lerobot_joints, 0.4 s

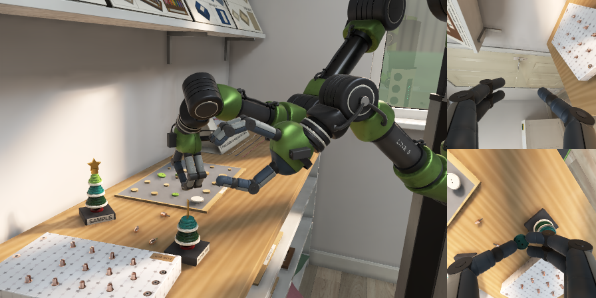R joints -37 36 71 -42 -106 -98, 590 73 943, 0 -1 -100, -53 85 0, 12, tips 0 -15 129, 12 15 131, -12 14 130. L joints 15 -16 144 0 -85 0, 507 338 1092, 96 26 -13, -13 -3 -99, 53, tips 0 35 145, 12 -35 146, -12 -35 146. Torso joints 641. Base. Camera 512 907 1265, -1 -96 -26, -100 0 4
{"right_j1.pos": -36.9, "right_j2.pos": 35.9, "right_j3.pos": 71.3, "right_j4.pos": -42.1, "right_j5.pos": -106.3, "right_j6.pos": -97.6, "right_grip.pos": 9, "right_thumb_x.pos": 0.0, "right_thumb_y.pos": -14.7, "right_thumb_z.pos": 128.9, "right_index_x.pos": 11.5, "right_index_y.pos": 14.5, "right_index_z.pos": 130.6, "right_middle_x.pos": -11.5, "right_middle_y.pos": 14.2, "right_middle_z.pos": 130.5, "left_j1.pos": 15.3, "left_j2.pos": -15.8, "left_j3.pos": 143.7, "left_j4.pos": 0.1, "left_j5.pos": -85.3, "left_j6.pos": -0.2, "left_grip.pos": 42, "left_thumb_x.pos": 0.0, "left_thumb_y.pos": 35.4, "left_thumb_z.pos": 145.3, "left_index_x.pos": 11.5, "left_index_y.pos": -34.7, "left_index_z.pos": 146.4, "left_middle_x.pos": -11.5, "left_middle_y.pos": -34.7, "left_middle_z.pos": 146.4, "t1.pos": 640.9, "forward.pos": 0.0, "left.pos": 0.0, "turn_left.pos": 0.0}

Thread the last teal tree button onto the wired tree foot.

{"right_j1.pos": -41.7, "right_j2.pos": 46.5, "right_j3.pos": 53.3, "right_j4.pos": -40.6, "right_j5.pos": -104.6, "right_j6.pos": -87.6, "right_grip.pos": 0, "right_thumb_x.pos": 0.0, "right_thumb_y.pos": -10.4, "right_thumb_z.pos": 126.5, "right_index_x.pos": 11.5, "right_index_y.pos": 11.3, "right_index_z.pos": 129.3, "right_middle_x.pos": -11.5, "right_middle_y.pos": 11.9, "right_middle_z.pos": 129.1, "left_j1.pos": 15.3, "left_j2.pos": -15.8, "left_j3.pos": 143.8, "left_j4.pos": 0.0, "left_j5.pos": -85.3, "left_j6.pos": -0.2, "left_grip.pos": 42, "left_thumb_x.pos": 0.0, "left_thumb_y.pos": 35.8, "left_thumb_z.pos": 145.3, "left_index_x.pos": 11.5, "left_index_y.pos": -34.3, "left_index_z.pos": 146.2, "left_middle_x.pos": -11.5, "left_middle_y.pos": -34.3, "left_middle_z.pos": 146.2, "t1.pos": 640.8, "forward.pos": 0.1, "left.pos": -0.1, "turn_left.pos": 0.0}
